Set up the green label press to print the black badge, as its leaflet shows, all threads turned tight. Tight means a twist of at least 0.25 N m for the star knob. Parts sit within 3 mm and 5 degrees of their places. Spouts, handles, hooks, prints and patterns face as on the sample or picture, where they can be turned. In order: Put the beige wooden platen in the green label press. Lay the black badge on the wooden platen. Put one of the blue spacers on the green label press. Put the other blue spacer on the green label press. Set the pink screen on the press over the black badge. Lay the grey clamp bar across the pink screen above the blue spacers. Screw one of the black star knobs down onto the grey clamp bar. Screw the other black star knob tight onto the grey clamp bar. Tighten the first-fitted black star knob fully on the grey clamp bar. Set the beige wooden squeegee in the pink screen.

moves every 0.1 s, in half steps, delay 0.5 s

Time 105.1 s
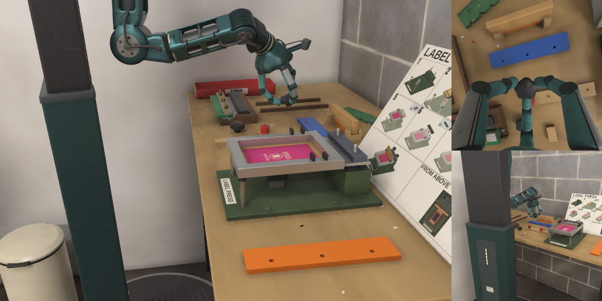C523 R539573510539592505443529423033t500474652i521512652m478513652e441533500

R525482390490516499500
R524482388494516506500
R524480388497516511500
R527482388501516521500
R527486388507514527500
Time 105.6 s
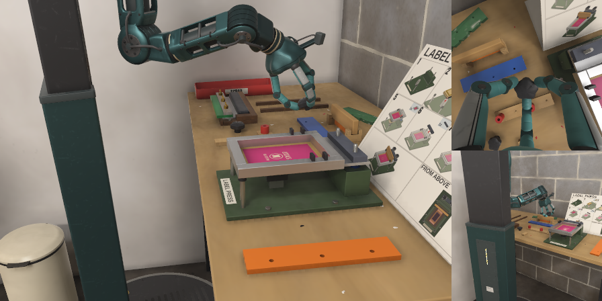C523 R545568484546589494436528429033t500474652i521512652m478513652e448533500

R527490388511514531500
R525496395516514533500
R523504412517514531500
R517512432518514530500i485490492m515490492
R508518460516512524500i485490492
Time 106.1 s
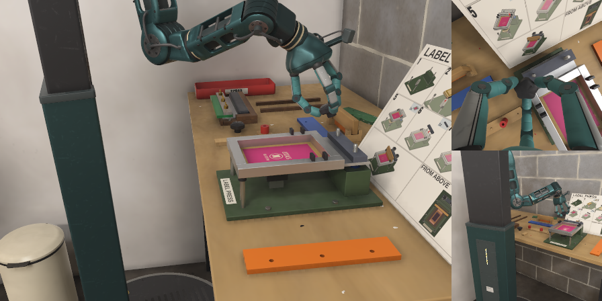C523 R552564455538591484425520437033t500474652i521512652m478513652e465532489

R503518483510508518500i485490492
R500512497506504511500i485490492m514491493
Ri485490492m514491493
Ri485490492m514490493
Ri485489492m514490493
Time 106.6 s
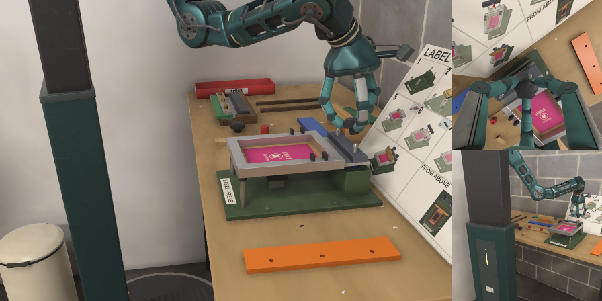C523 R557564430509599495414505449033t500474652i521512652m478513652e488519467

Ri485489492m514490493
R501504501500500497500i485489492m514490493
R503508503i485489492m514490493
R501510501i485489492m514490493
R501510501i485489492m514490493
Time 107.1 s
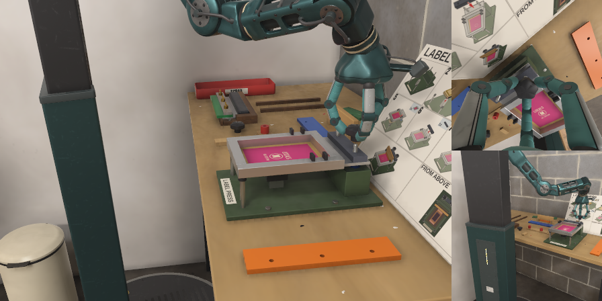C523 R558567428500600500412499452033t500474652i521512652m478513652e493514463

R500510500i485489492m514490493
R500510500i485489492m514490493
R500510500i485489492m514490493
R500510500i485489492m514490493
R500510500i485489492m514490493
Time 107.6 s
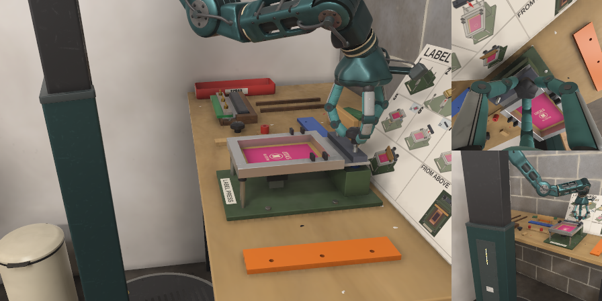C523 R558568428501600500412501452033t500474652i521512652m478513652e492515463

R500510500i485489492m514490493
R501506501i485489492m514490493
Ri486489492m514490493
Ri486489492m514490493
Ri486489492m514490493
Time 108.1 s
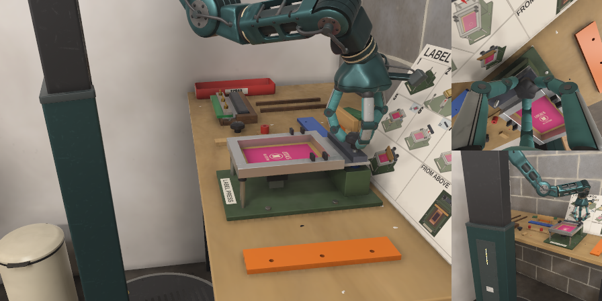C523 R558571428501600500412501452033t500474652i521512652m478513652e492515463

R501504501500506500500i486489492m514490493
R500502500499530499500i486489492m514490493
R500502500499558499500i486489492m514490493
R501502501500576500500i486489493m514490493
R501502501500580500500i486489493m514490493
R501502501500578500500i486489493m514490493
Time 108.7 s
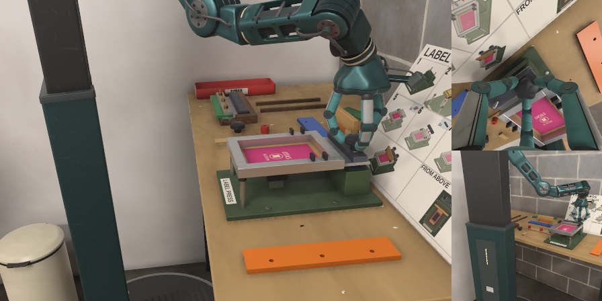C523 R558572428501600500412501452033t500474652i521512652m478513652e492515463

R501502501499574499500i486488492m514490493
R501502501499548499500i486488492m514490493
Ri486488492m514490493
R503500500500504500500i486488492m514490493
Ri486488492m514490493
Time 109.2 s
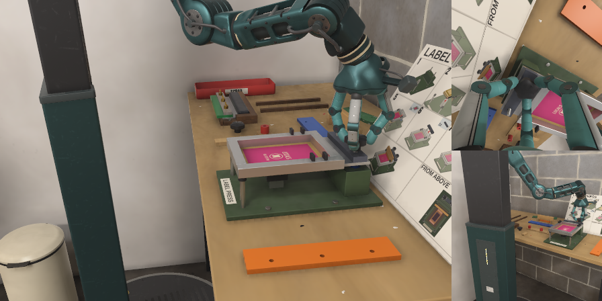C523 R558572428501600499400501499033t500474652i521512652m478513652e488520470

Ri486488492m514490493
Rt500509497i489491495m510492496
R503500494501498501500t500503499i496497499m504497499
R504500490t500499500i501500500m499500500
R503500486t500499500
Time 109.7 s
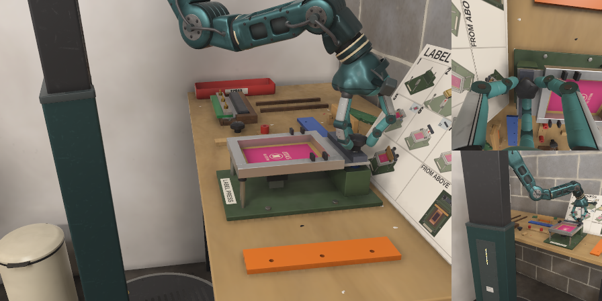C523 R558572429501600499406501533033t500474652i521512652m478513652e487522473

R503500483500500500500t500498500i501501499m500500499
R504500482t500497500i502501500m500500499
R504500482t500494500i507504500m499501499
R504502482t500488501i511507501m495503499
R504502482t500484501i515509501m491505499
R504502482t500482500i516509500m487508498
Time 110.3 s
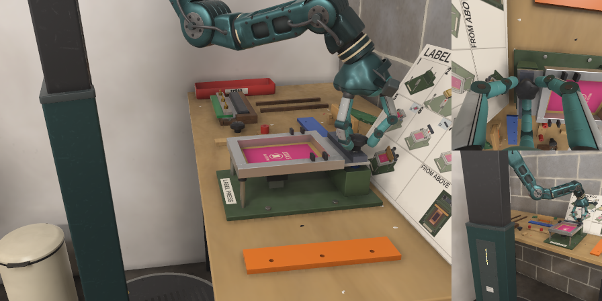C523 R558572428500600500406500533038t500473652i522513652m475515653e488521472

R503500483t500482500i517510500m483510498
R501502484t500482500i516510500m480511498
R503502486i513507500m488507500
R503500486m497502501
R506498483m503498501
